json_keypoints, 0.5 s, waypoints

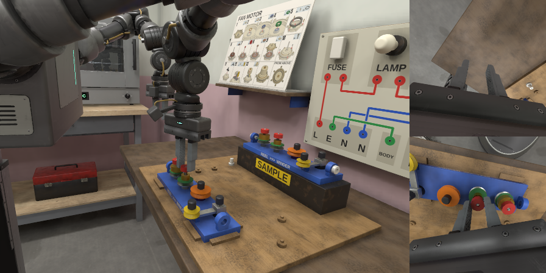R 402 -133 91, 0 0 -100, -55 83 0, 25. L 389 284 135, 0 0 -100, 63 -77 0, 33. Camera 271 -692 316, 29 92 -26, 96 -29 5
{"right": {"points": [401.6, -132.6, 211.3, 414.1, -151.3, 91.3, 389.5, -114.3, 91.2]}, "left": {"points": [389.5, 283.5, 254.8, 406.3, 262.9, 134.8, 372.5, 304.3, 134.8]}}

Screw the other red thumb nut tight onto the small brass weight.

{"right": {"points": [402.1, -132.1, 210.9, 431.4, -138.2, 90.9, 373.1, -126.0, 90.8]}, "left": {"points": [389.8, 283.1, 254.8, 406.6, 262.6, 134.7, 372.8, 304.0, 134.8]}}
